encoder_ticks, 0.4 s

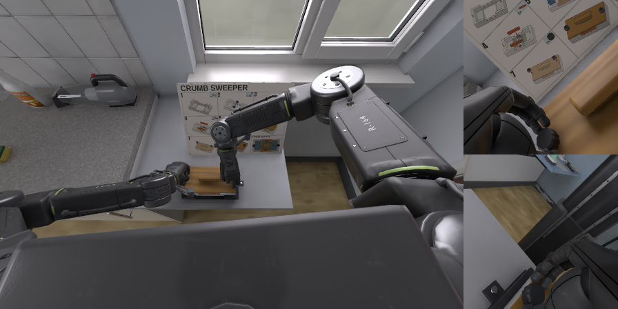R joints 82 13 -119 94 116 -73 -116, 324 -31 76, 0 0 -100, -99 -11 0, 26, tips 13 20 105, 20 58 106, 5 58 105, -9 34 55, -18 33 50. L joints 40 58 -90 137 3 -75 84, 341 150 76, 0 0 -100, -99 12 0, 27, tips 13 -19 104, 20 -59 105, 6 -59 105, -8 -34 56, -18 -33 50. Torso joints 851. Base. Head -5 62. Camera 118 -4 652, 47 -4 -88, -9 -100 0
2975,2199,698,3117,3370,1223,729,26,13,20,105,20,58,106,5,58,105,-9,34,55,-18,33,50,2502,2706,1025,3609,2084,1192,3002,27,13,-19,104,20,-59,105,6,-59,105,-8,-34,56,-18,-33,50,851,0,0,2048,1991,2752

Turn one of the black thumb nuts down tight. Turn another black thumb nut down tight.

2969,2233,705,3133,3380,1271,801,6,13,25,104,20,51,106,5,51,105,-9,34,55,-18,33,50,2523,2735,1008,3603,2102,1284,2919,22,13,-19,104,20,-52,105,6,-57,105,-8,-34,55,-18,-33,49,851,0,0,2048,1992,2752
